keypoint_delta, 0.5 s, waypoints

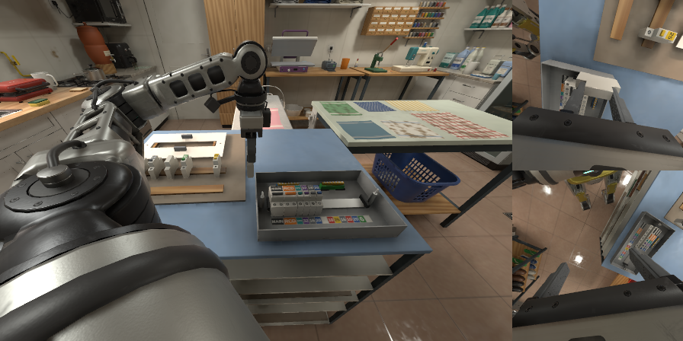R 206 -17 43, 0 100 0, -67 0 74, 110. L -13 251 386, -1 100 0, -5 0 100, 43. Base. Head 48 39. Camera 426, 0 63 78, 100 0 0

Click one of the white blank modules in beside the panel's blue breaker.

R500500500500500499500500499 L696518461502500492499500509 B500500500 E500499
